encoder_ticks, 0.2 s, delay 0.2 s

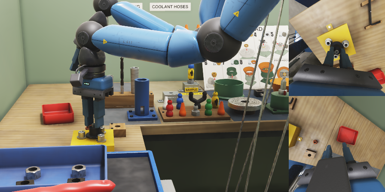R joints 14 6 111 0 -94 -46, 532 -327 185, 39 -10 -91, 47 -84 29, 37. L joints -35 28 67 0 -95 -95, 506 -84 97, 0 0 -100, 76 -65 0, 22. Torso joints 817. Base. Camera 576 906 438, -19 -94 -27, -98 20 0
2206,2119,3316,2048,981,1529,37,1649,2364,2816,2048,962,965,22,817,0,0,2048

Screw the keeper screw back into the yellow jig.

2206,2119,3316,2048,981,1529,37,1650,2364,2817,2050,962,1591,22,817,0,0,2048
